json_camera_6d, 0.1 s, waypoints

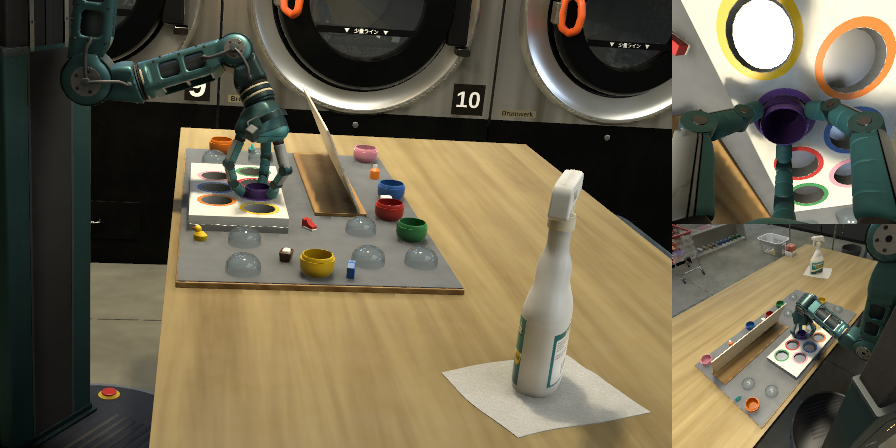R -141 -67 1804, -9 95 31, -79 -25 55, 47, tips 0 -32 152, 28 16 152, -27 16 152. Base. Camera 560, 8 -95 -31
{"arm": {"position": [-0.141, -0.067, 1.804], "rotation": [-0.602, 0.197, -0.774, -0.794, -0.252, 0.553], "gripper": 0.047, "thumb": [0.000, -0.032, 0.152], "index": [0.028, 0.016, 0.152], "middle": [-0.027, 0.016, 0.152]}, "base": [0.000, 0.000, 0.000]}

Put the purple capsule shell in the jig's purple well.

{"arm": {"position": [-0.142, -0.067, 1.805], "rotation": [-0.609, 0.196, -0.769, -0.789, -0.253, 0.560], "gripper": 0.049, "thumb": [0.000, -0.034, 0.152], "index": [0.029, 0.017, 0.152], "middle": [-0.028, 0.016, 0.152]}, "base": [0.001, 0.000, 0.001]}
